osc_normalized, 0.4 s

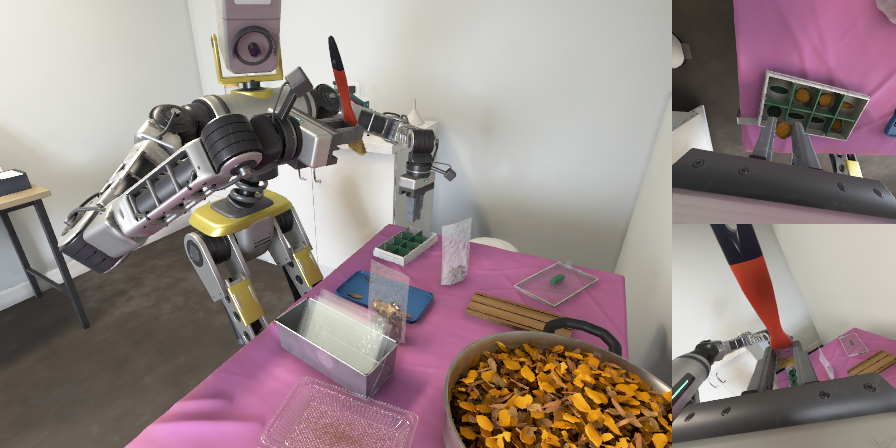R 443 -119 397, 5 100 -7, 97 -7 -25, 25. L 337 279 76, -2 -7 -100, 2 -100 7, 23. Base. Camera 845 -591 520, -62 66 -42, 74 67 -4

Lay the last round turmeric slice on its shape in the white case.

[0.000, 0.000, 0.000, 0.000, 0.000, 0.000, 0.73, -0.025, 0.060, -0.161, 0.085, -0.023, -0.017, 0.61, 0.000, 0.000, 0.000]
